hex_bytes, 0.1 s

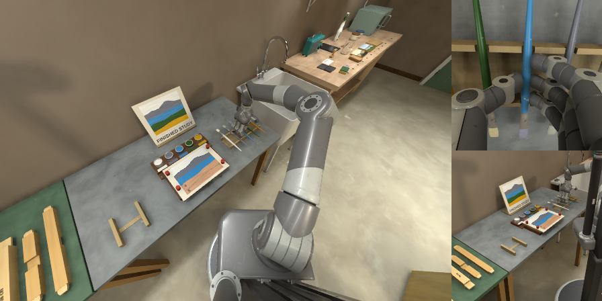R 106 733 692, -6 100 -5, -75 -8 -66, 5, tips 0 -16 175, 30 12 177, 0 13 178, -30 13 178. Base. Camera 778, 0 81 58, 100 0 0

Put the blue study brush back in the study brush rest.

801801807800800800FFF80077183480085A827800867827800867827800800800
